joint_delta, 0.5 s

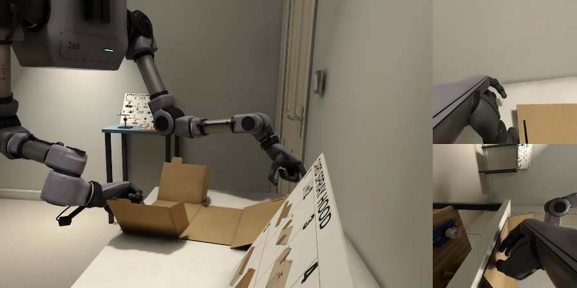R joints -28 -6 114 60 -74 -146, 291 -52 18, 69 40 -60, -42 90 12, 14, tips 15 32 124, 22 61 125, 5 61 125, -11 40 66, -27 38 60. L joints 18 3 81 11 -60 42, 610 248 77, 14 -53 -84, -85 -51 17, 39, tips 15 -10 116, 24 -84 118, 5 -44 74, -11 -40 66, -27 -37 59. Torso joints 696. Base. Camera 825 -655 385, -45 87 -20, 89 46 3

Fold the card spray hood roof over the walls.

R503495489487504494501t500500500i500503501m500500500r500500500l500500500 L467493546467414821501t500500500i500500500m500500500r500500501l500500500 B500500500
